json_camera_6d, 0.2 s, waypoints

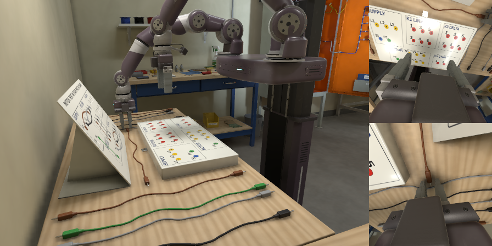R -277 11 1168, 3 95 31, -95 12 -30, 24. L -76 -139 949, 3 95 31, -32 -28 90, 94. Base. Camera 1210, -3 -95 -31
{"right": {"position": [-0.277, 0.011, 1.168], "rotation": [0.322, 0.287, -0.902, -0.946, 0.123, -0.298], "gripper": 0.024}, "left": {"position": [-0.076, -0.139, 0.949], "rotation": [-0.948, 0.123, -0.293, -0.317, -0.284, 0.905], "gripper": 0.094}, "base": [0.000, 0.000, 0.000]}

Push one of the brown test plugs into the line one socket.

{"right": {"position": [-0.277, 0.018, 1.172], "rotation": [0.322, 0.289, -0.902, -0.946, 0.121, -0.299], "gripper": 0.024}, "left": {"position": [-0.076, -0.138, 0.948], "rotation": [-0.948, 0.122, -0.293, -0.317, -0.285, 0.905], "gripper": 0.094}, "base": [0.000, 0.000, 0.000]}
